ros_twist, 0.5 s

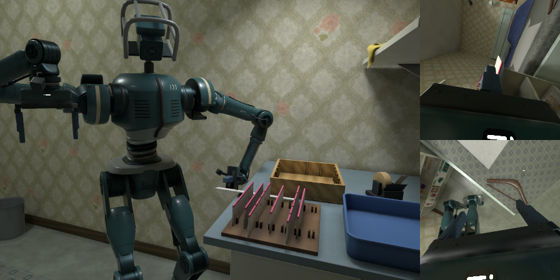R 307 -370 1048, 0 0 -100, 0 -100 0, 110. L 200 264 802, 58 -78 22, 13 -18 -98, 0. Base. Camera 1161 -403 1180, -84 51 -18, 52 86 2

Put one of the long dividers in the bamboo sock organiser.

right_twist: {linear: {x: 0.000, y: 0.000, z: 0.000}, angular: {x: 0.00, y: 0.00, z: 0.00}}
right_gripper: {position: 0.110}
left_twist: {linear: {x: 0.003, y: 0.003, z: -0.047}, angular: {x: -0.04, y: -0.03, z: 0.00}}
left_gripper: {position: 0.000}
cmd_vel: {linear: {x: 0.000, y: 0.000}, angular: {z: 0.000}}
